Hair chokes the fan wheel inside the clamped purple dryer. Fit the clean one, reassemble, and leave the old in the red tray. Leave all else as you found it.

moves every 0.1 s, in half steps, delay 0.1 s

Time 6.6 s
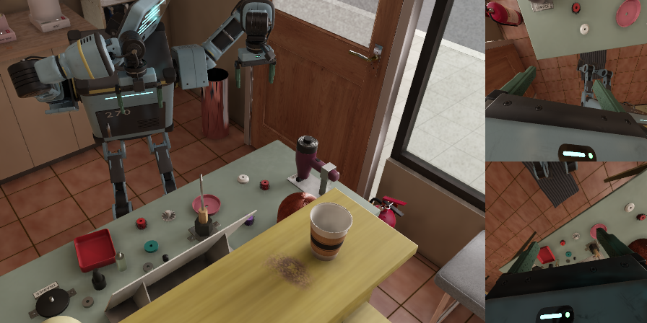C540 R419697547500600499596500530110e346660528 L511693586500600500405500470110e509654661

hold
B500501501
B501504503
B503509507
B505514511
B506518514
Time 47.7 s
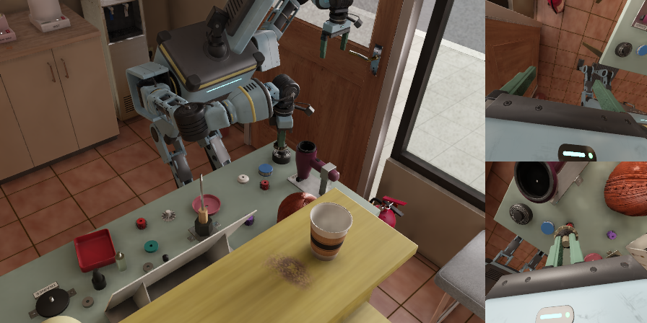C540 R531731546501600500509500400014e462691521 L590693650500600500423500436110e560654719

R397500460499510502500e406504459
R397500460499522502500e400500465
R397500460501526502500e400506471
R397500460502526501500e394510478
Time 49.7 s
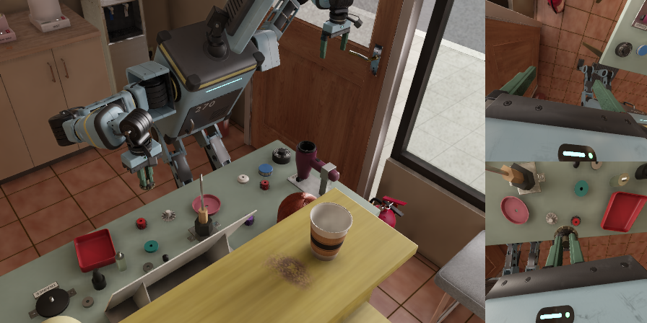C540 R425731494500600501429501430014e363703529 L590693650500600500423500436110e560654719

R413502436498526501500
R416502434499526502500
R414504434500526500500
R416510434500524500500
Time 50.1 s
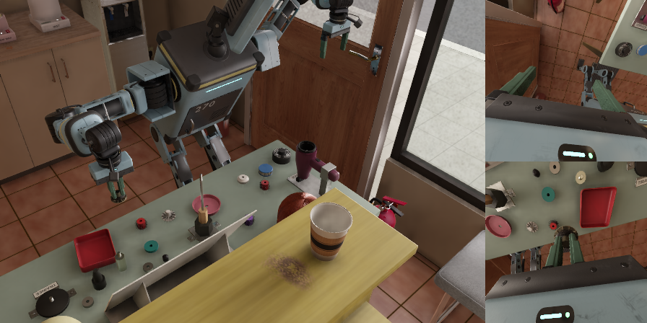C540 R406731480500600501416501445014e359704533 L590693650500600500423500436110e560654719

R421530438498526499500
R431550445498526501500
R448570459499526502500
R467580471499526502500
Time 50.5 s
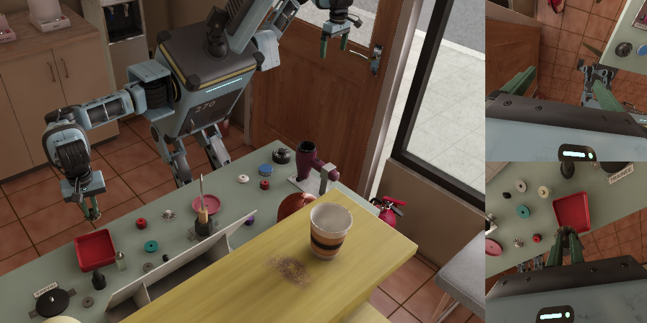C540 R389739468500600501407501462014e358705534 L590693650500600500423500436110e560654719

R482576484499526502500
R494564494498526499500
R499548498498526499500
R500532500500524500500
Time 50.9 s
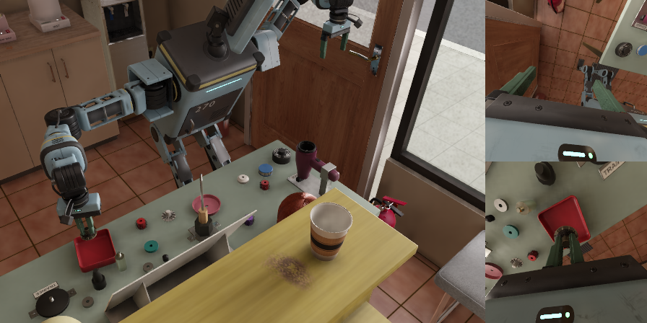C540 R386754465500600500402500481014e357706535 L590693650500600500423500436110e560654719

R502516501500516500500
hold
hold
hold
R500522506
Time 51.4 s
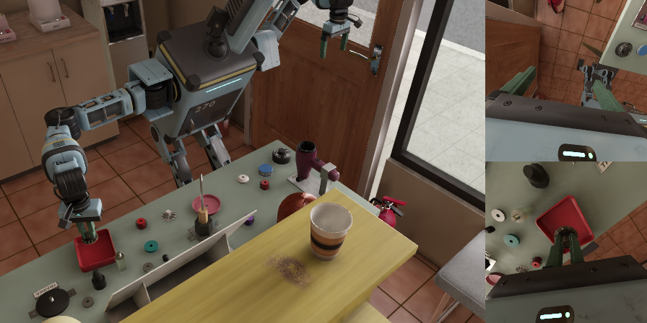C540 R386757465500600500400500491014e356706536 L590693650500600500423500436110e560654719

R503546511
R503560511
R501564509500500500500
R500560506
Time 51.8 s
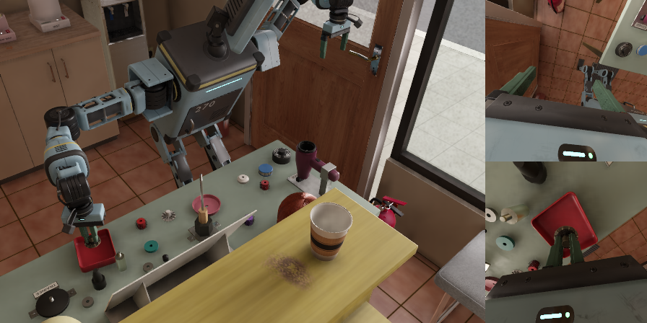C540 R386766466500600500400500490014e355706537 L590693650500600500423500436110e560654719

R501548504
R501534502
R500524500
R500512500
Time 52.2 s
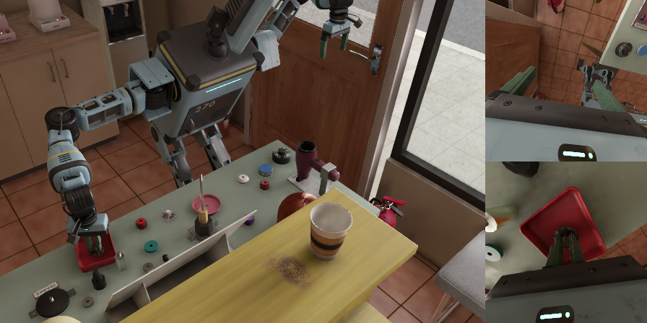C540 R387776468500600500400500490014e356707536 L590693650500600500423500436110e560654719

hold
hold
R500504500
R500500500502500501510
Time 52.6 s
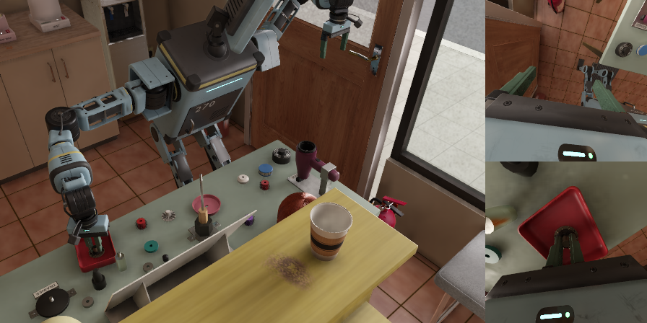C540 R387777468500600500400500490014e356707536 L590693650500600500423500436110e560654719

hold
hold
hold
R500498500
R500490500
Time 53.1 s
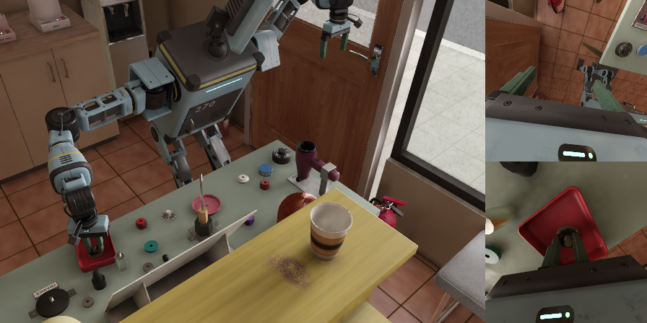C540 R387777468500600500400500490024e356707536 L590693650500600500423500436110e560654719

R500478500
R500466500
R501454502
R508432507
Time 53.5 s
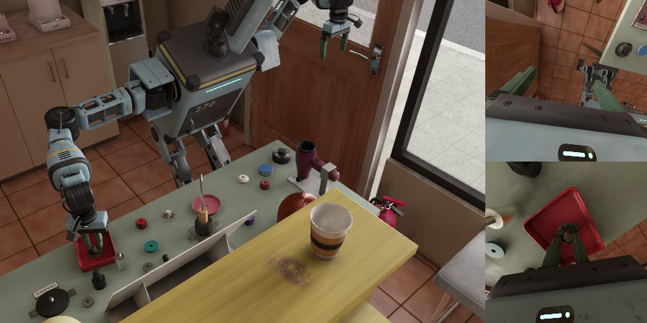C540 R387771467500600500400500490024e355706537 L590693650500600500423500436110e560654719

R522418517500500500509
R548436536
R572468553
R585488564
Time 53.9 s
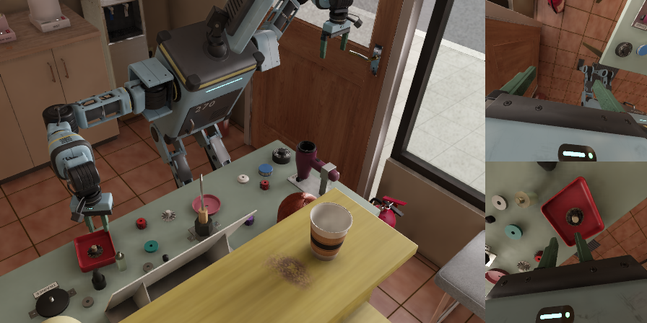C540 R394757473499600500400499490033e354705538 L590693650500600500423500436110e560654719

R588498567
R588500567
R588502567
R588500567
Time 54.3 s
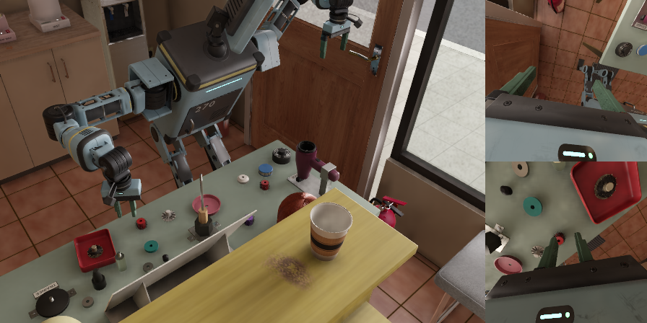C540 R413757487500600499400499490033e354705538 L590693650500600500423500436110e560654719

R587502564
R584506561
R575514556
R554530542
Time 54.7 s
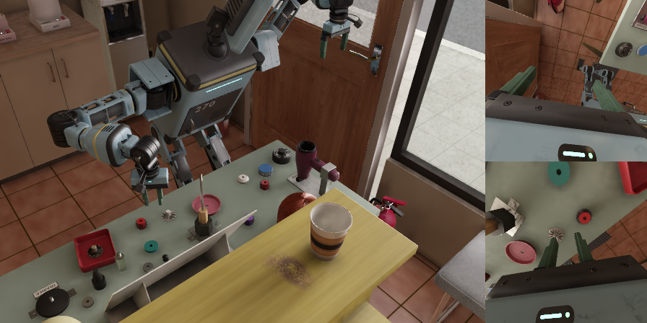C540 R431757501500600499400500490033e359706532 L590693650500600500423500436110e560654719

R534544525
R515542511
R505530504
R500516500500500500500
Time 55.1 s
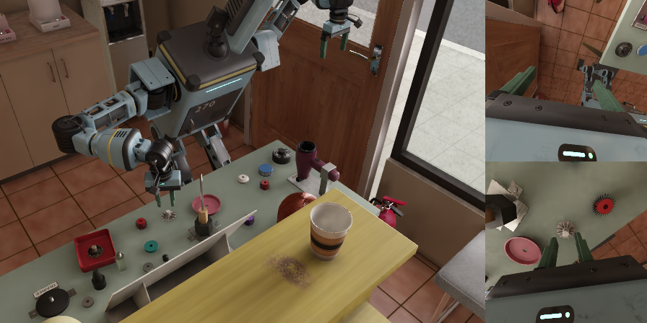C540 R438765506500600500400500490033e364709528 L590693650500600500423500436110e560654719

hold
R500500500
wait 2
R503518505
R503538509500500500493
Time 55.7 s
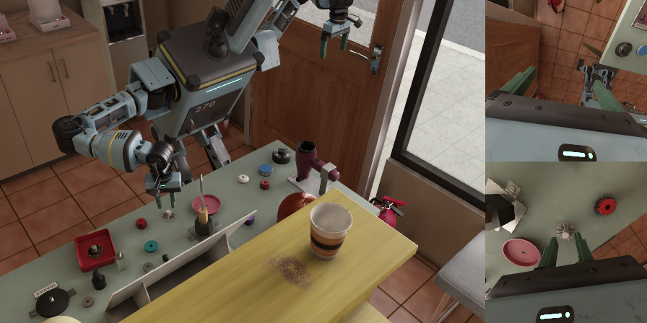C540 R438767506500600500400500490033e364710528 L590693650500600500423500436110e560654719

R502546507
R501542502
R499534502
R500524500
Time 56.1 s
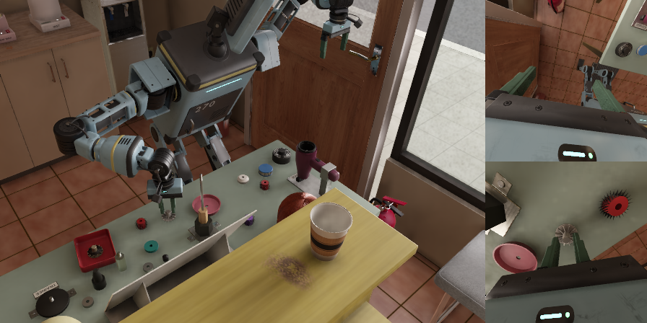C540 R438775508500600500400500490026e364711528 L590693650500600500423500436110e560654719

R500512500
hold
R500506500500500500474
hold
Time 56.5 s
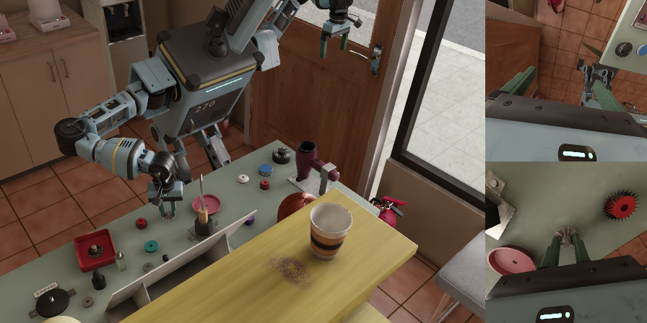C540 R438778508500600500400500490026e365712528 L590693650500600500423500436110e560654719

hold
hold
hold
hold
R500480500
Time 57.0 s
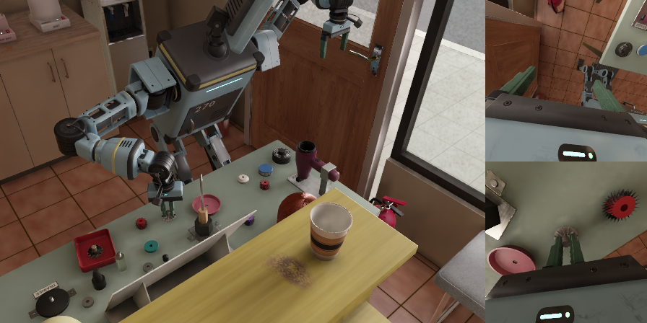C540 R438778508500600500400500490014e364712528 L590693650500600500423500436110e560654719

R500452500502498501500
R502418501500490500500
R501400502500480500500
R501390502500474500500
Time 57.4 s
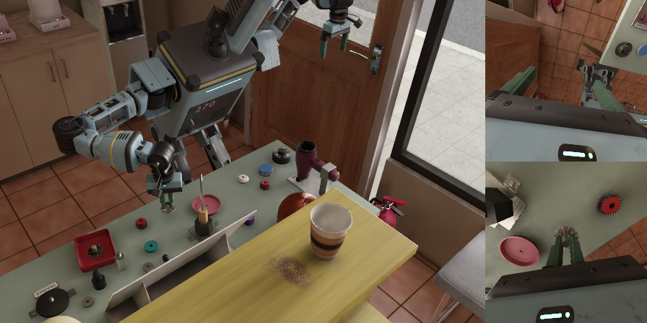C540 R438765508500600500401500485014e364710528 L590693650500600500423500436110e560654719

R506388502502470501500
R519394508502468501500
R537400516502468501500e547490462
R561420525500468500500e569488452
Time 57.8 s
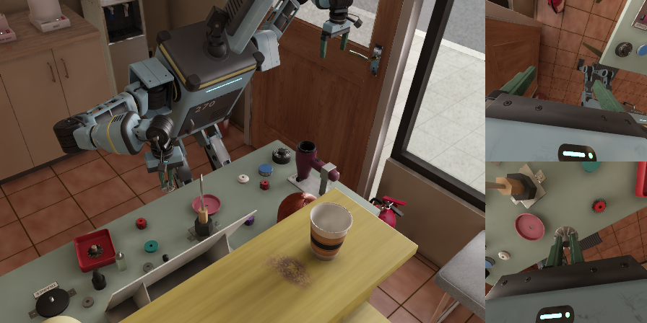C540 R441742509500600500407500464014e367708525 L590693650500600500423500436110e560654719

R582442533500468500500
R596470540500468500500e599488449
R602486542500468500500e599478457
R604496542500468500500e596462467
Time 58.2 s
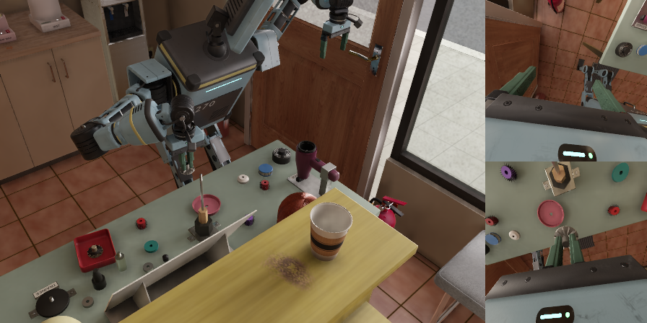C540 R459731516500600500418500443014e385705515 L590693650500600500423500436110e560654719

R604500542500468500500e598458474
R602500542501470498500e600466480
R602500542501470498500e602468489 Le500498500
R602502542501468498500e604476496
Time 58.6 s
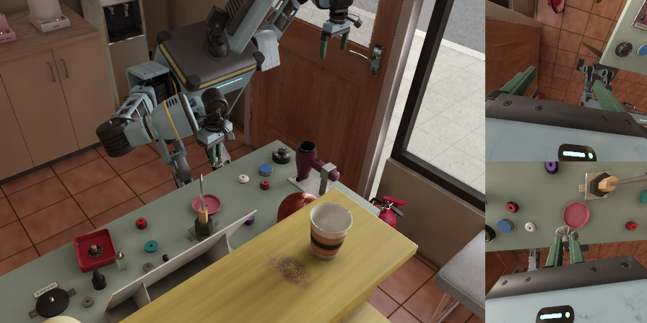C540 R481731525500600500434500425014e406697509 L590693650500600500423500436110e560654719

R602500542501468498500e610488502
R602500542500470500500e608488510
R604500542500470500500
R604500542501468498500
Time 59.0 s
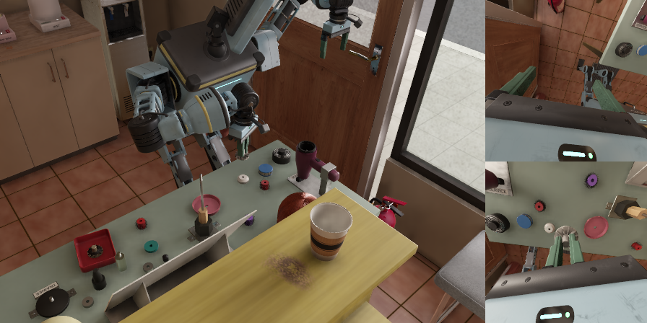C540 R503731535499600500453500412014e430693509 L590693650500600500423500436110e560654719

R602498542499468498500
R602502542499468498500
R602502542501468498500e597494546
R602500542501470498500e592492553
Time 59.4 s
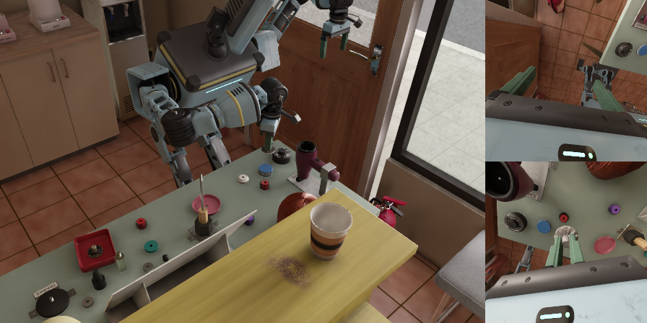C540 R526731544499600500476500403014e453693516 L590693650500600500423500436110e560655719

R602500542501470498500e590494561
R598502541500468500500e584498568
R591502536501470498500e578496572
R577508530499476498500e564502564
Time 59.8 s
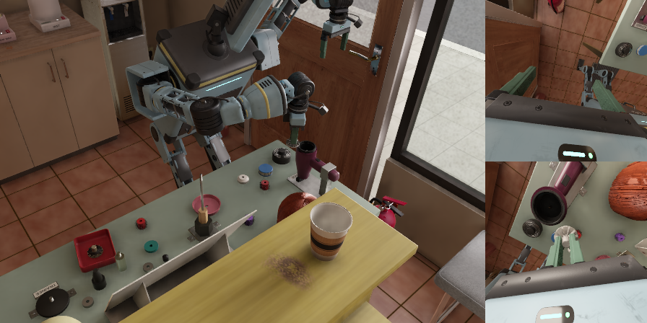C540 R547731553499600500499500400014e473691530 L590693650500600500423500436110e560653719

R558514522499484498500e547504552
R538514514e528506532
R515528505500498500500e514518510
R506512500e504506501
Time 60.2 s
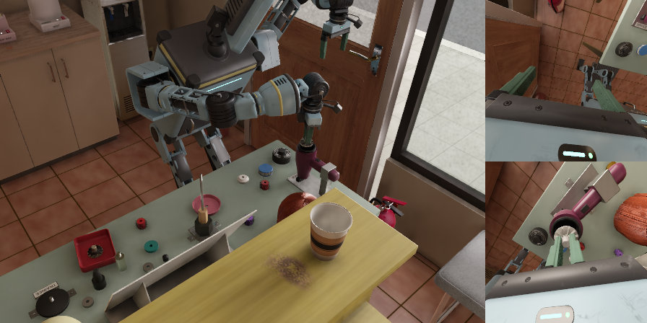C540 R559735557500600500509500400014e484692541 L590693650500600500423500436110e560654719

R501506498e501502502
hold
hold
hold
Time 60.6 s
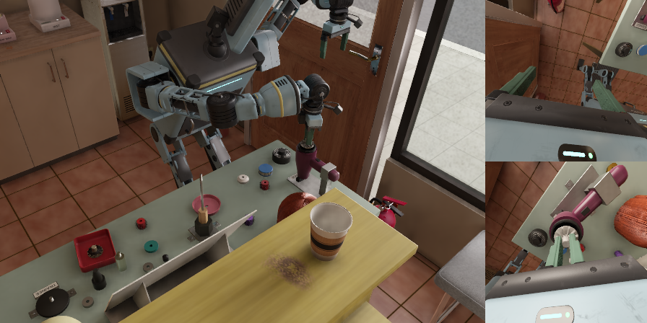C540 R559736557500600500510500400014e485693542 L590693650500600500423500436110e560654719

hold
R500508500
R500514500
R500518500
R501520498
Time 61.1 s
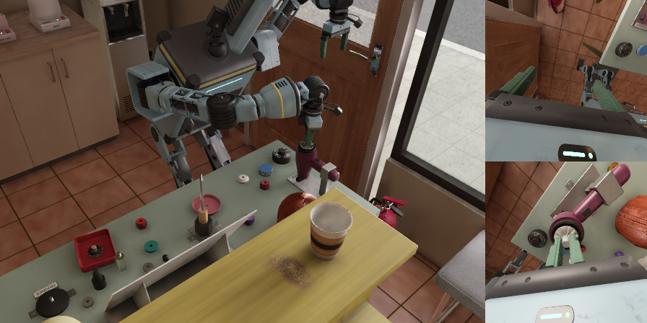C540 R559738557500600500510500400014e485694541 L590693650500600500423500436110e560654719

R501520498
R501520498
R500520500
R500522500
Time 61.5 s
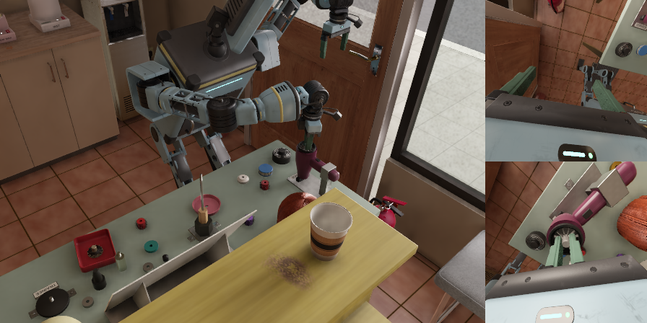C540 R559742557500600500509500400014e485696541 L590693650500600500423500436110e560654719

R501530498
R501532498
R501532498
R501532498
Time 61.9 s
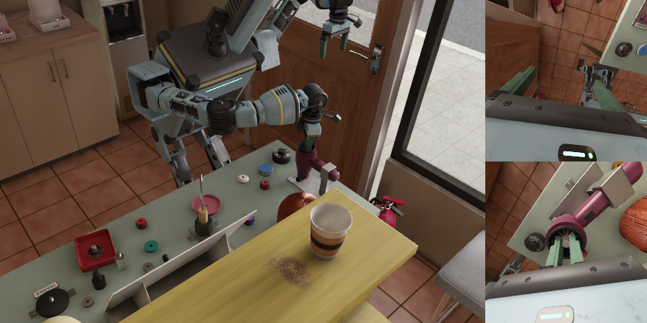C540 R559745557500600500509500400014e484698540 L590693650500600500423500436110e560654719

R501532496
R503536497
R503542497
R503548497
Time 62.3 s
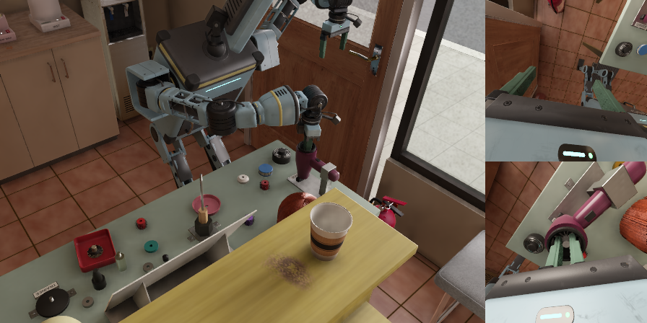C540 R559746557500600500509499400014e485699540 L589693650500600500423500436110e560654719

hold
R505504497
hold
hold
hold
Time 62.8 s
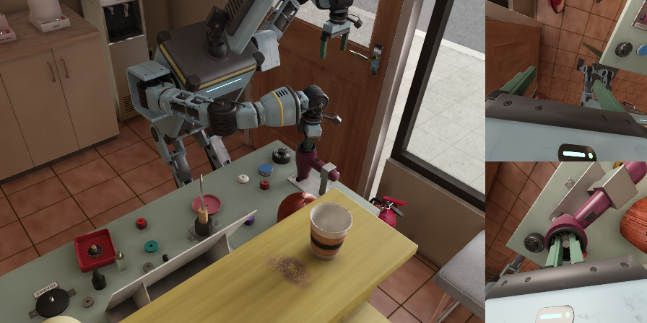C540 R559746557499600500510500400014e485700541 L590693650500600500423500436110e560654719

hold
R503502497
R501502498
R501500498
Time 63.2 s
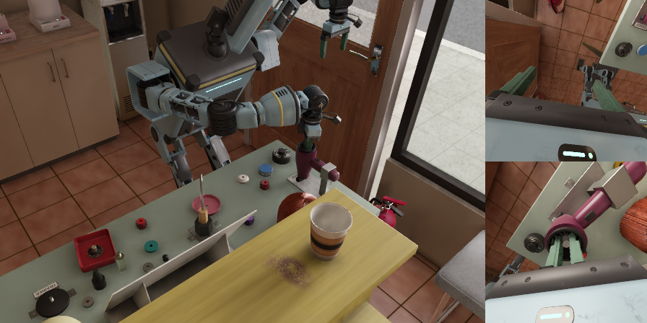C540 R559746557499600500509500400014e485700541 L590693650500600500423500436110e560654719

hold
R500496500
hold
R500494500
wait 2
R501498498
R501504498
R501512498
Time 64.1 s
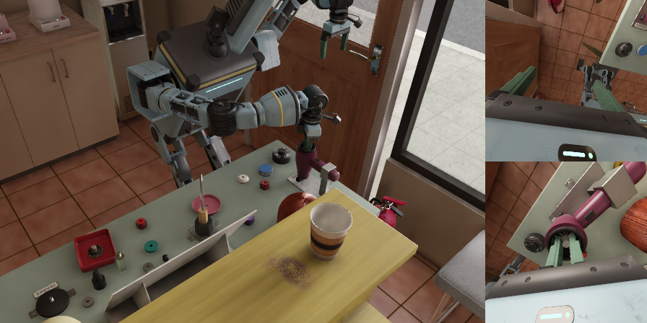C540 R559746557500600500509500400014e485700540 L590693650500600500423500436110e560654719

R503518497
R503522497
hold
hold
R501520496500500500510
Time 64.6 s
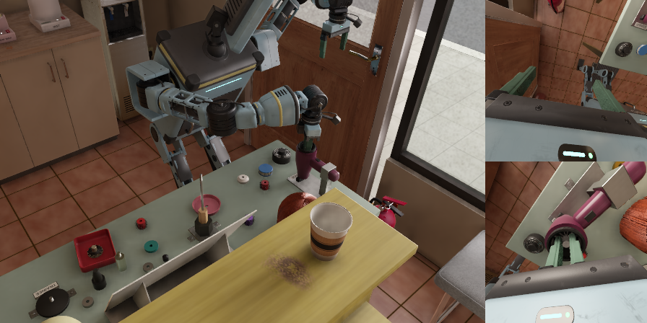C540 R559746557500600500509500400014e485700540 L590693650500600500423500436110e560654719

R501518496500500500506
R501506502
R502490499
R502464501
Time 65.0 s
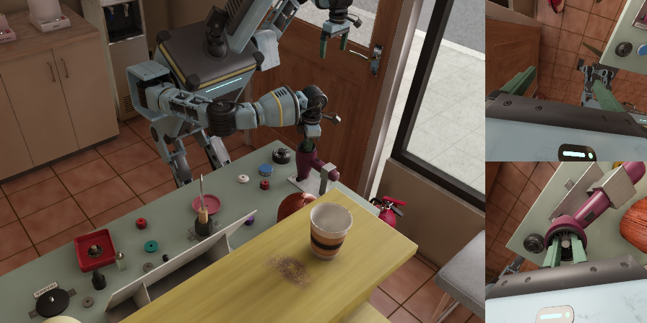C540 R559746557500600499509499400020e484700540 L590693650500600500423500436110e560654719

R493442502
R467438511500496500500e479462481
R440448519500494500540
R415470526500490500540
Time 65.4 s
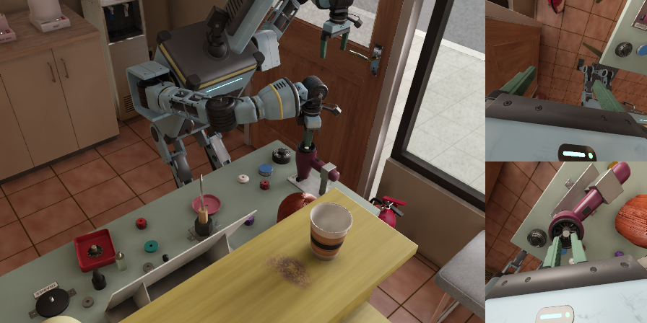C540 R557736558501600500510499401020e483694539 L590693650500600500423500436110e560654719

R401494530501488502540
R396518531501488502537
R403538531499490502500e446520452
R423568525499488502500
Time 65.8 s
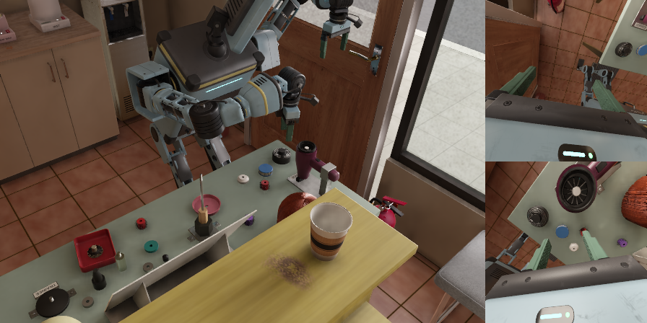C540 R537733564501600499518499402069e471694527 L590693650500600500423500436110e560654719

R446592519502488501500
R469604511502488501500
R486600504499488502500
R496586501499488502500e495542496
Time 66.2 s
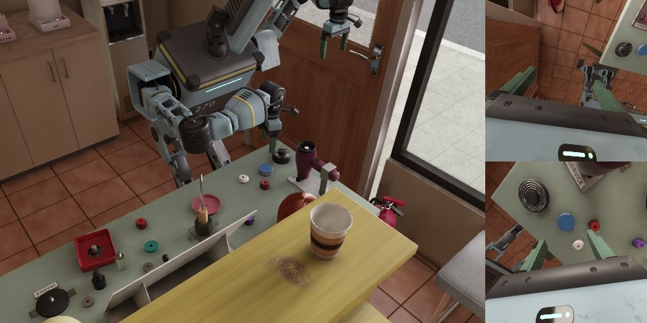C540 R524751568501600500527499404077e464704521 L590693650500600500423500436110e560654719

R500570500500490500500
R501550498500492500500
R500532500
R500516500500498500500
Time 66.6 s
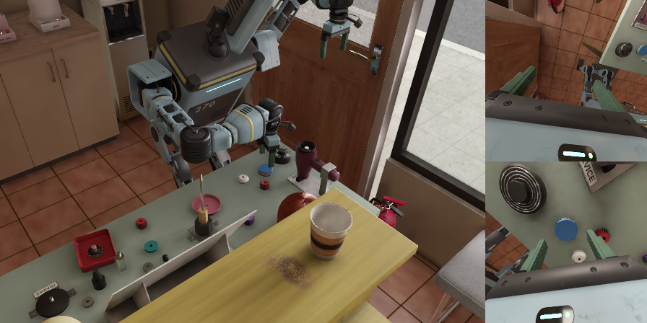C540 R524766568500600499534499406077e463712521 L590693650500600500423500436110e560654719

hold
hold
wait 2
R500518500
R500534500500500500490
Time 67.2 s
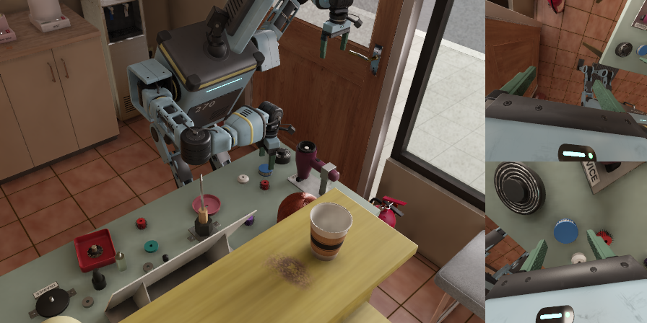C540 R524768568500600499535499406077e463713521 L590693650500600500423500436110e560654719

R500540500
R501536498
R500530500502500501500
R500520500
